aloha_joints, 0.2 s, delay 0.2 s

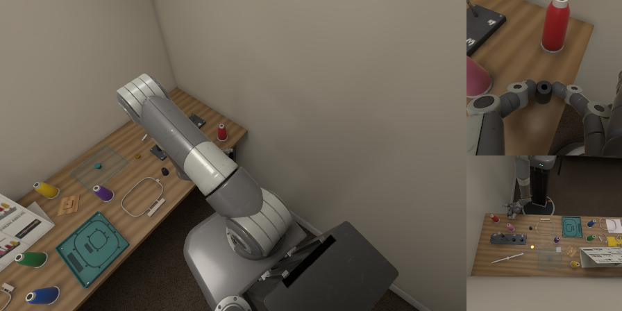R joints -11 67 -6 120 70 -59 115, 552 -142 57, 47 -62 -63, -78 -62 3, 22, tips 0 -24 175, 30 113 167, 0 21 177, -30 114 166. Torso joints 906. Base. Head -36 58. Camera -4 116 981, 43 -31 -85, -59 -81 0
[-0.190, 1.173, -0.099, 2.093, 1.218, -1.023, 2.009, 0.14, 0.000, -0.024, 0.175, 0.030, 0.113, 0.167, 0.000, 0.021, 0.177, -0.030, 0.114, 0.166, 0.906, 0.000, 0.000, 0.000, -0.633, 1.015]

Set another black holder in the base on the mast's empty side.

[-0.142, 1.037, -0.112, 2.212, 1.045, -1.037, 1.998, 0.05, 0.000, -0.017, 0.173, 0.030, 0.108, 0.170, 0.000, 0.009, 0.173, -0.030, 0.106, 0.172, 0.907, 0.000, 0.000, 0.000, -0.633, 1.015]
